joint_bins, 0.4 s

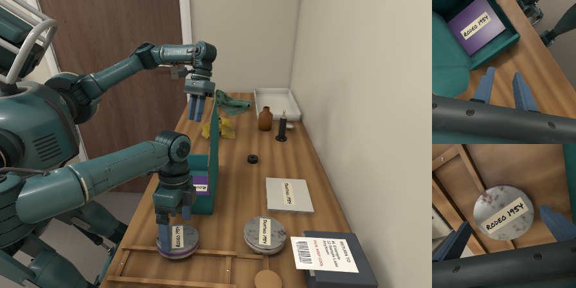R joints 106 35 -105 91 -84 93 -115, 497 -200 50, -1 -20 -98, 18 96 -20, 110. L joints 114 40 -101 80 -50 91 -97, 489 167 172, -16 -36 -92, -68 71 -17, 30. Torso joints 301. Base. Camera 635 -630 539, -8 86 -50, 100 8 -2

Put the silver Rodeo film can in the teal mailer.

121 129 125 129 122 121 128 254 122 127 130 104 142 125 153 70 128 128 128 128
